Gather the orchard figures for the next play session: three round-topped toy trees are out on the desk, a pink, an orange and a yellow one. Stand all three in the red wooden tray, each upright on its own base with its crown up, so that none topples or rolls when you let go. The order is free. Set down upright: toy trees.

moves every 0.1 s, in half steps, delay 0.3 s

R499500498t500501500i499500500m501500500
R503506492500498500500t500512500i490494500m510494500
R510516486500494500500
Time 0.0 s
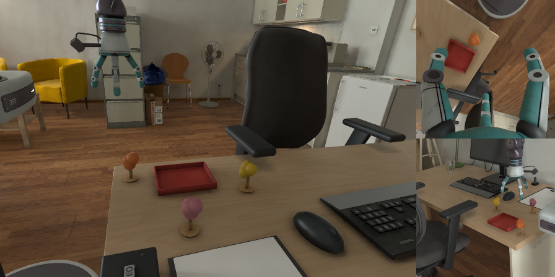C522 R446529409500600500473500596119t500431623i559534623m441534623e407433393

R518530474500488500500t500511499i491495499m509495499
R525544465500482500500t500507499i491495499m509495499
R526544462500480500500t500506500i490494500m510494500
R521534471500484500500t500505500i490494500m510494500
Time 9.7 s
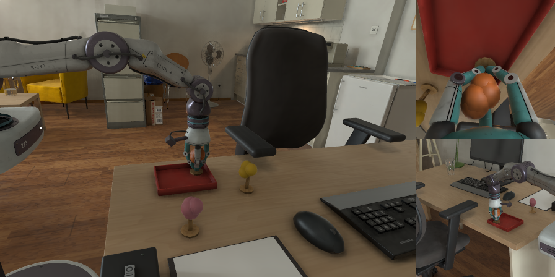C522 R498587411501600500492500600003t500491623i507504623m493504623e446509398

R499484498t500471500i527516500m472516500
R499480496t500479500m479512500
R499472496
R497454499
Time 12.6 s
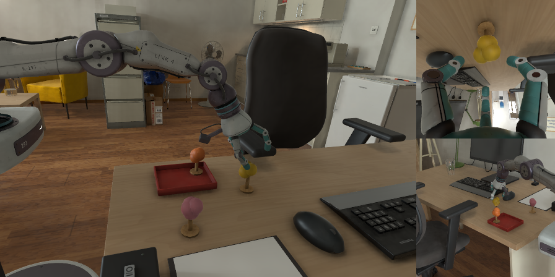C522 R533569392550587503537475590072t500457623i537521623m463521623e448508385

R493544498t500505500i496498500m504498500
R495520498t500505500i496498500m504497500
Rt500505500i496498500m504497500
R497500499t500505500i496498500m504497500
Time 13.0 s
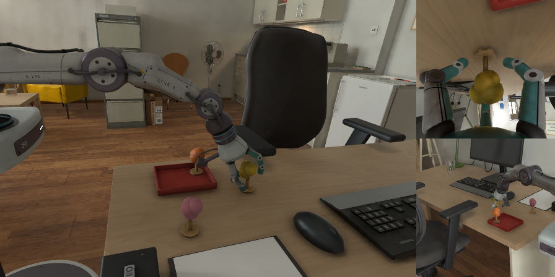C522 R532584392550587504537475590061t500463623i532519623m468519623e449516386

Rt500505500i496498500m504497500
Rt500505500i496498500m504497500
Rt500505500i496498500m504497500
Rt500505500i496498500m504497500
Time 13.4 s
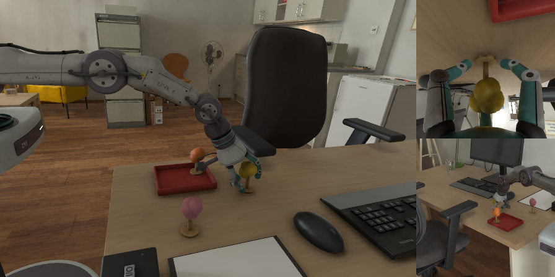C522 R532586392550587504537475590051t500469623i528516623m472516623e449517386

Rt500505500i496498500m504497500
Rt500505500i496498500m504497500
Rt500505500i496498500m505497500
Rt500505500i496498500m505497500
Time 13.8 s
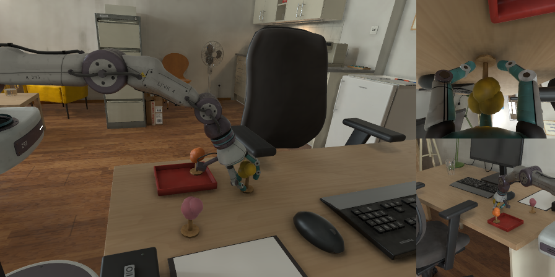C522 R532586392550587504537475590040t500475623i524514623m477513623e449517386

Rt500505500i496498500m505497500
Rt500505500i496498500m505497500
Rt500505500i496498500m505497500
Rt500505500i496498500m505497500
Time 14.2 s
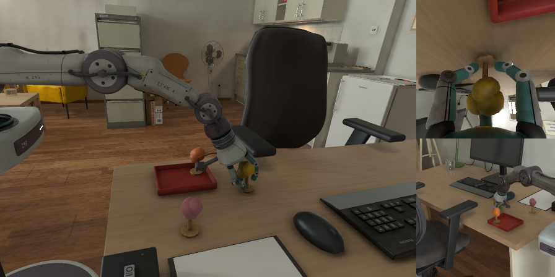C522 R532586392550587504537475590028t500481623i520511623m482510623e449517386

Rt500505500i496498500m505497500
Rt500505500i496497500m505497500
Rt500505500i496497500m505497500
Rt500505500i496497500m505497500
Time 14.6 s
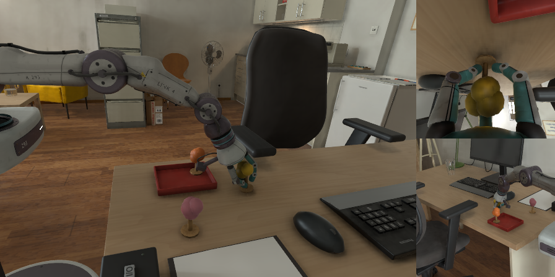C522 R532586392550587504537475590017t500487623i516509623m487507623e449517386

Rt500505500i495497500m505497500
Rt500499500i495497500m505497500
Rt500498500i497498500m505497499
R499496498t500504498i496497497m505497496
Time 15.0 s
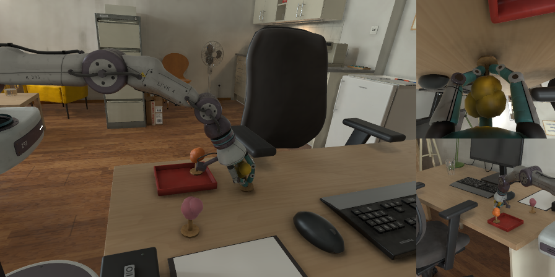C522 R531586392550587504537475590006t500493623i511506623m492504624e449517386

R497486499t500507497i494497496m507496495
R493472498501500502500t500506498i495497497m505497496
R472454500501502508500t500503499i495497497
R445444502501504515500
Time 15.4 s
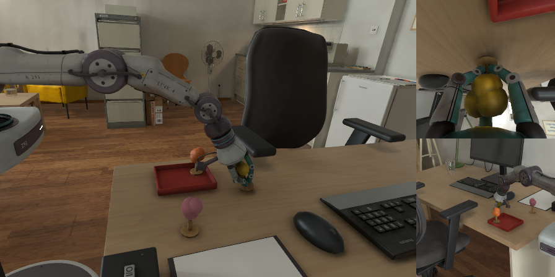C522 R532586392550587504537475590002t500493623i509505624m495503624e449517386

R416450504502506523500t500504498i494497496
R398466507502508529500i494497497m506497497
R388484508503510535500
R387496506501510536500m507496496
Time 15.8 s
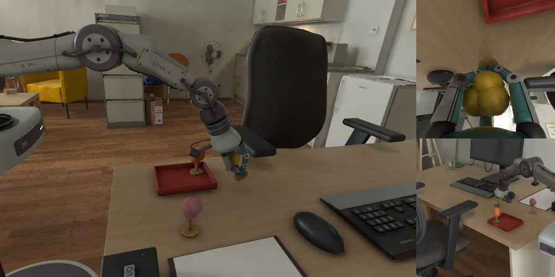C522 R524577392544590503540477589002t500495623i509505623m494503623e447506386

R395506506499508532500
R412512504500506528500
R439518504499504520500
R467520502500502511500
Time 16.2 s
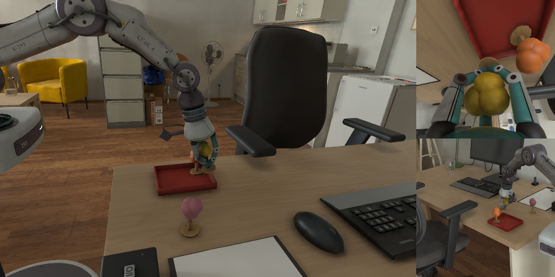C522 R502574394524597502550486586001t500495623i509505623m494503624e441490387

R487514501500502504500
hold
R497500499501500502500
hold
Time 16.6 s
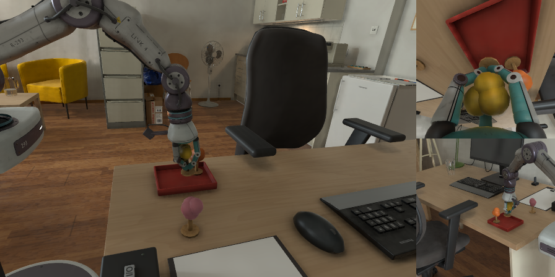C522 R491578395513599501553492584001t500495623i509505623m494503624e439486388

hold
R499512492500490504500
R499526487497480508500
R500532489498482507500
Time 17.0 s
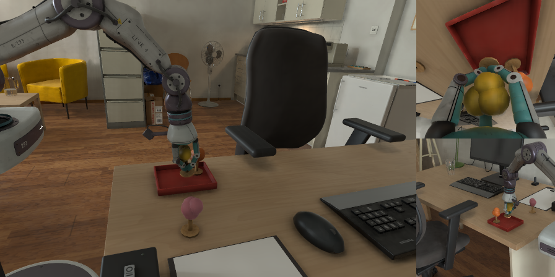C522 R491579395512599501554492584001t500495623i509505623m494503624e439487388

R500526494500488504500
R497518497499494503500
R497510499
R497506499
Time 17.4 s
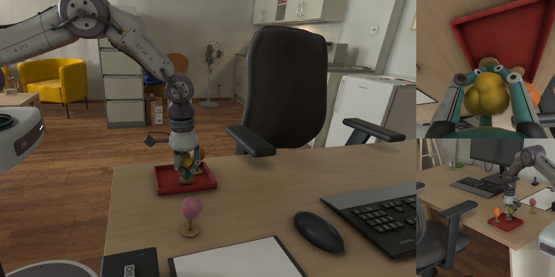C522 R491584393507600501545496589001t500495623i509505623m494503624e441491388

R499502498
hold
hold
Rt500503498m506496496
